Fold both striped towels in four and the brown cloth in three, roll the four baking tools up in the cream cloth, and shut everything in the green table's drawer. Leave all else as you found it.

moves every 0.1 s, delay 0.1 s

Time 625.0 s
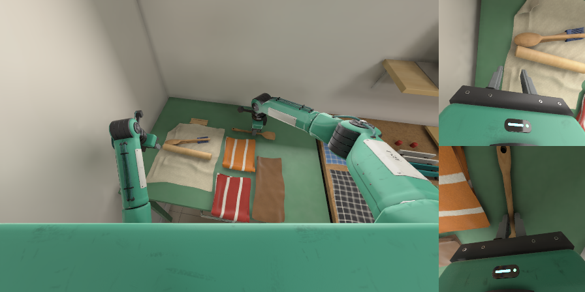C555 R550681398500600503514497599013e599597321 L429659360506594534598500482040e441653261 E500555

hold
hold
R500498499500500500497
R500498499500500500497
R500499499500500500497
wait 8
R500494499
R499488498
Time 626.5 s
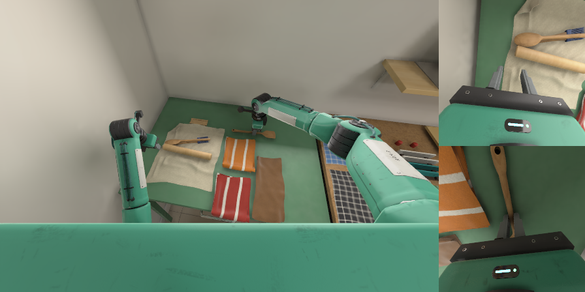C555 R550681398500600503514497599010e599597321 L429659360506594534598500482040e441653261 E500555

R498481498
R497477498501499500500
R491474496
R484473494
R477476493501500501500
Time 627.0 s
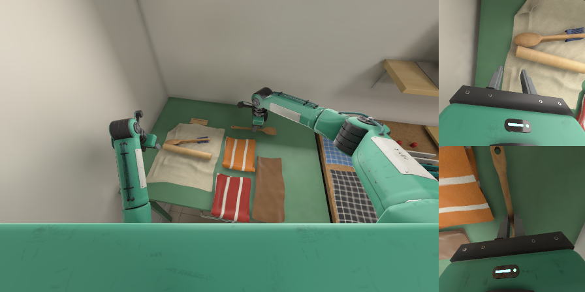C555 R548672397500600504513496599010e602593322 L429659360506594534598500482040e441653261 E500555

R473480492
R471484490500500501500
R470485491500500501500e487495507
R469489491501500501500e486496507
R468491491501500501500e484499506
